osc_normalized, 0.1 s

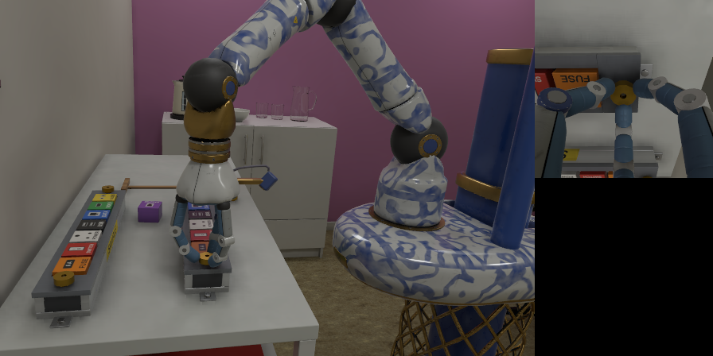R 515 151 922, -1 0 -100, 56 83 -1, 21, tips 0 -19 148, 16 10 147, -16 9 147. Base. Camera 601 731 1214, -28 -92 -28, -96 27 6

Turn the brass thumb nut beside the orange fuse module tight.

[0.000, 0.000, 0.000, 0.000, -0.001, 0.346, 0.67, 0.000, 0.000, 0.000, 0.000, 0.000, 0.000, 0.000, 0.000, 0.000, 0.000, 0.000, 0.000]
